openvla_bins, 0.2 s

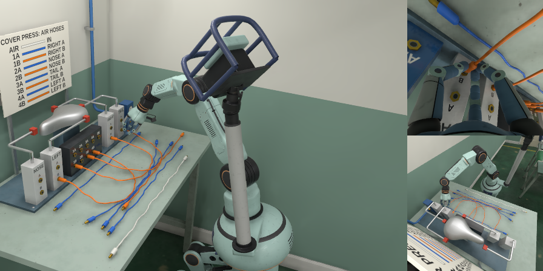R -384 -24 1909, -58 70 42, -13 43 -89, 6, tips 0 -22 147, 8 3 150, -2 1 146. Base. Camera 919, 10 -89 -44

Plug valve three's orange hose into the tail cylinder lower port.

129 129 128 128 128 128 21 128 130 127 127 127 126 129 127 126 128 128 128
